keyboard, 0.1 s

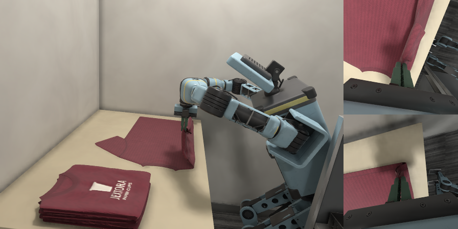R 180 552 1695, 0 100 1, 100 0 -7, 4. L 101 465 1207, 0 100 0, 100 0 -7, 3. Base. Camera 617, 3 31 95, 100 -9 0

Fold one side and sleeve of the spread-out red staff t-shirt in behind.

R> a3 f2 z2 L> a11 f5 w1 x2
